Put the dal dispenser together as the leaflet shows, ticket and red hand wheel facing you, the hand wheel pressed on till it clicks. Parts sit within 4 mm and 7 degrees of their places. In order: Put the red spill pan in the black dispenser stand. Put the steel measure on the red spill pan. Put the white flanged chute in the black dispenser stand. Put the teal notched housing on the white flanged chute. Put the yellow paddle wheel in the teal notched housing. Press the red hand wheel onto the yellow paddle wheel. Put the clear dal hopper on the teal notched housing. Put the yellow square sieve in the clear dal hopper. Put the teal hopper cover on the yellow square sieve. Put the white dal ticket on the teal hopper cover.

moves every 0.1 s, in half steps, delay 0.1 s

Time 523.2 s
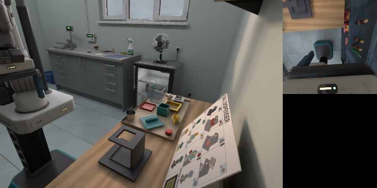C525 R411556343500600500453500412110e358471415

hold
B503500500
B511500499
B521500499
B530500498
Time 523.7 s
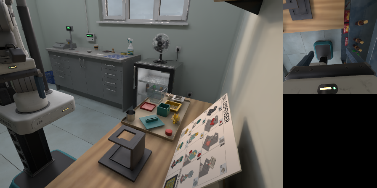C525 R413556342500600500453500412110e360471414

B538500497
B543500496
B545500494
B544499493
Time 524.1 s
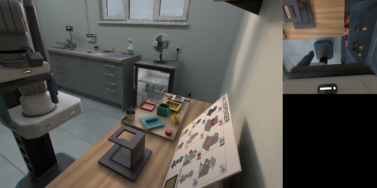C525 R429556334500600500453500412110e374471407

B540499493
B534499496
B526499498
B515498499
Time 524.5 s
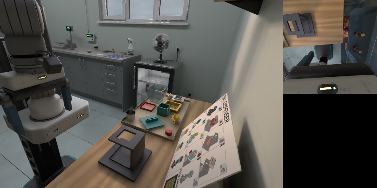C525 R442557325499600500452500412110e389471398

hold
hold
hold
hold
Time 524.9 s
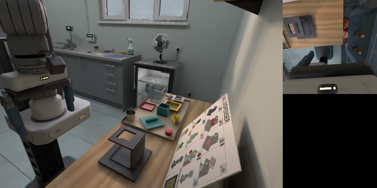C525 R443556324500600500452500412110e392471397

hold
hold
hold
R508500517 B500500500
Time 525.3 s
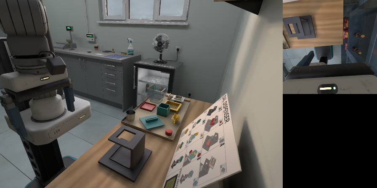C525 R444556324500600500452500412110e392471397

R520500540500498500497
R537504567498488498500
R551506584497476494490
R563510598493458489500
